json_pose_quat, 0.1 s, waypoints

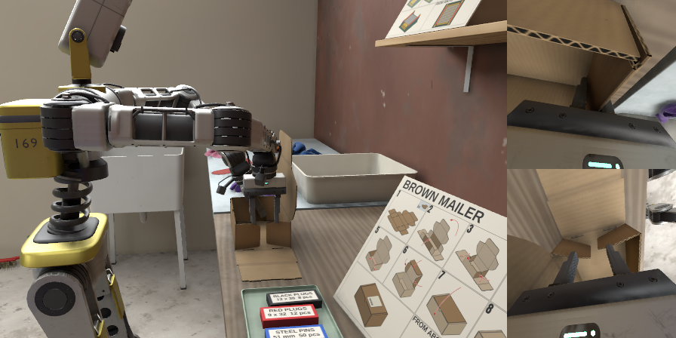R 475 -5 86, 1 0 -100, -99 11 -1, 52. L 512 192 33, 43 -2 -90, 10 99 3, 16. Base. Camera 227 -1051 484, 20 95 -23, 98 -20 0
{"right": {"position": [0.475, -0.005, 0.086], "rotation": [0.006, -0.666, 0.746, -0.004], "gripper": 0.052}, "left": {"position": [0.512, 0.192, 0.033], "rotation": [0.219, 0.051, 0.974, 0.003], "gripper": 0.016}, "base": [0.000, 0.000, 0.000]}

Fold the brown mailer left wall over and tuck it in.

{"right": {"position": [0.473, -0.006, 0.077], "rotation": [-0.004, -0.667, 0.745, 0.005]}, "left": {"position": [0.513, 0.192, 0.030], "rotation": [0.219, 0.050, 0.974, 0.011], "gripper": 0.010}}
